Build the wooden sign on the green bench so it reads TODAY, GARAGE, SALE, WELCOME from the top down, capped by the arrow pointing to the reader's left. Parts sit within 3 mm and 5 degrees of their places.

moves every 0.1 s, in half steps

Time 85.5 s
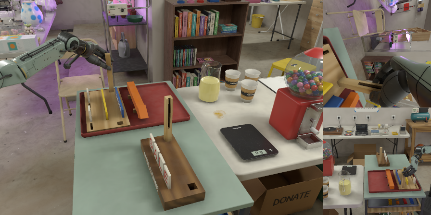C531 R432617542570568521471500596019t520536648i528574650m505574650r484569646e353585433

R500472500
R500470500i500489497
R500480500
R500492500
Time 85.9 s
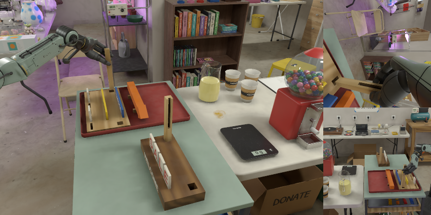C531 R432611542570568522471500596019t520536649i527574650m505574650r484569646e354584434

hold
hold
R501476496500502500500
R506452487500504500500
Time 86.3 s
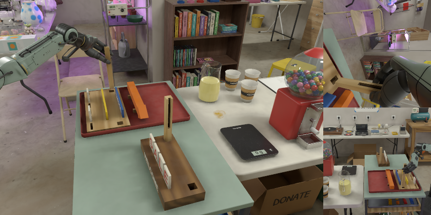C531 R432607541570568521472500596019t520536649i527574650m505574650r484569646e354584434

R519442462500510500500
R533446437500516500500
R543462421500522498500
R547476414500524498500
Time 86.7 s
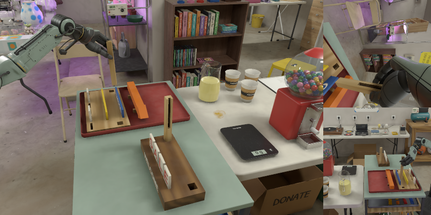C531 R440598526573568512484500599019t520536649i527574650m505574650r484569646e354585430

R547482412500524498500
R547484412500526498500
R549484412499526496500
R549484412499526496500
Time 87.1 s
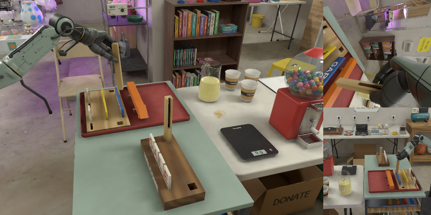C531 R450594506575566499502499600019t520536649i527574650m505574650r484569646e352586425

R549482412500526498500
R549484412500526498500
R551486409499526496500
R551486409500526498500
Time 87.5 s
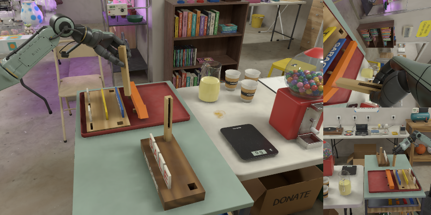C531 R461590486574566485521499598019t520536649i527574650m505574650r484569646e352587421

R549488412500526498500
R551490411499526496500
R551494411500526498500
R551498411500526498500
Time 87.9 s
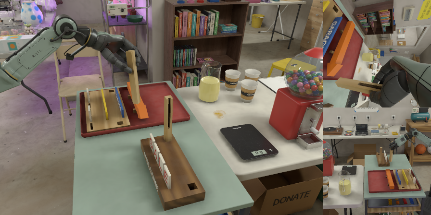C531 R473588466570565471540498592019t520536649i527574650m505574650r484569646e354587420

R551502413500526498500
R553504413499526496500
R553506413499526496500
R553510413500526498500
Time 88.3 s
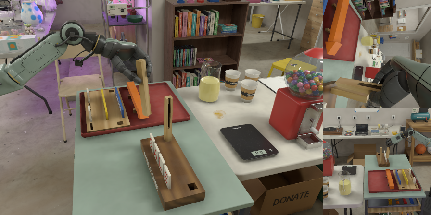C531 R484590446564564458557497582019t520536649i527574650m505574650r484569646e358586418

R553514413500526498500
R553516413500526498500
R554518415499526496500
R554520415499526496500
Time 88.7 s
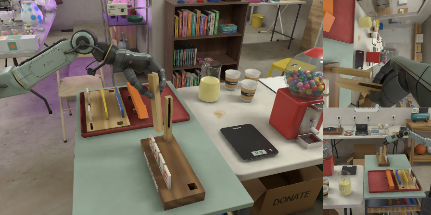C531 R496593426556563446572495569019t520536649i527574650m505574650r484569646e364585417

R554520415500524498500
R554520415500524498500
R554522415499526496500
R556522415501526496500
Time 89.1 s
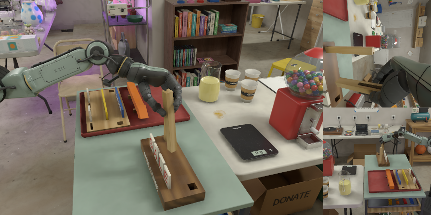C531 R506598409547563438583494556019t520536649i527574650m505574650r484569646e373582415

R556522415502524498500
R554520417500524498500
R552522419500524498500
R548526426500520498500
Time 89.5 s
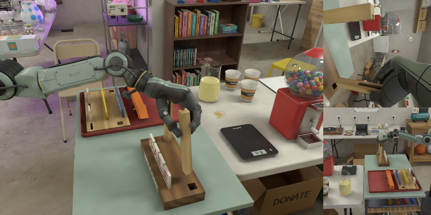C531 R519603388533563430592493537019t520536649i527574650m505574650r484569646e386576412

R532532452500512498500
R514534479500506498500
R503522493
R500506500
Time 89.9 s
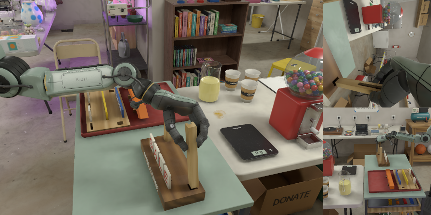C531 R522609383530563428594492533019t520536649i527574650m505574650r484569646e391573411

hold
hold
R500504500
R500508502
